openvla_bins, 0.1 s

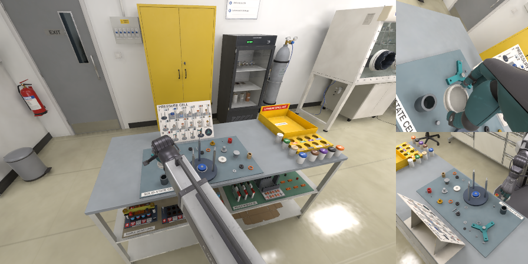R -188 158 804, 14 75 65, -59 -46 67, 26, tips 15 13 122, 16 75 123, 7 32 72, -8 28 66, -17 31 57. Base. Camera 757, 0 -82 -57

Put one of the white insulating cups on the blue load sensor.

141 115 125 128 128 128 32 128 128 128 128 128 128 128 128 127 128 128 128 128 128 128 128 128 128
